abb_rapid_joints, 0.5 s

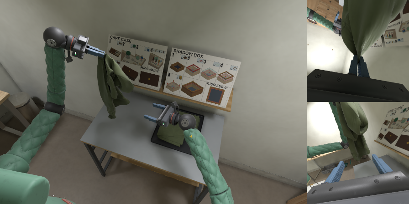R joints 46 63 -32 119 -47 48 -45, 684 -226 1268, 17 97 -16, 98 -18 -4, 83. L joints 74 15 -16 105 81 -96 1, 736 37 1541, 30 -85 -43, 95 33 0, 5. Torso joints 726. Base. Camera 86 -432 2101, 61 20 -77, 31 -95 1
T_ROB_R: MoveAbsJ [45.5,63.2,-31.5,118.6,-47.5,48.2,-44.7], vmax, fine, tool0;
T_ROB_R: g_MoveTo 83.1;
T_ROB_L: MoveAbsJ [73.9,14.8,-15.6,105.3,81.3,-95.9,1.2], vmax, fine, tool0;
T_ROB_L: g_MoveTo 5.4;
Set_torso [726.0];
Set_base [0.0,0.0,0.0];

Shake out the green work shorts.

T_ROB_R: MoveAbsJ [34.9,57.0,-25.3,117.2,-36.4,43.0,-53.4], vmax, fine, tool0;
T_ROB_R: g_MoveTo 77.1;
T_ROB_L: MoveAbsJ [76.9,14.0,-15.3,103.0,81.5,-96.8,1.8], vmax, fine, tool0;
T_ROB_L: g_MoveTo 4.2;
Set_torso [725.0];
